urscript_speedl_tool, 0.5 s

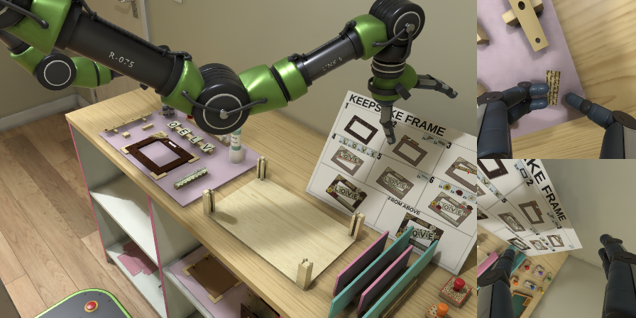R 383 442 757, 69 71 16, 69 -71 16, 126, tips 0 -75 146, 12 74 147, -12 74 147. L -251 755 1310, 0 100 0, -24 0 97, 22, tips 0 20 129, 12 -18 131, -12 -18 131. Base. Camera 769, 0 60 80, 100 -1 0

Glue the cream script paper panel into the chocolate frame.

speedl(in_tool([0.000, 0.000, 0.000, 0.00, 0.00, 0.00]), a=5) # right
rq_move(0) # right
set_thumb([0.000, 0.000, 0.000]) # right
set_index([0.000, 0.000, 0.000]) # right
set_middle([0.000, 0.000, 0.000]) # right
speedl(in_tool([0.000, -0.014, -0.014, 0.00, 0.00, 0.00]), a=5) # left
rq_move(187) # left
set_thumb([0.000, 0.000, 0.000]) # left
set_index([0.000, 0.000, 0.000]) # left
set_middle([0.000, 0.000, 0.000]) # left
set_base([0.000, 0.000, 0.000])
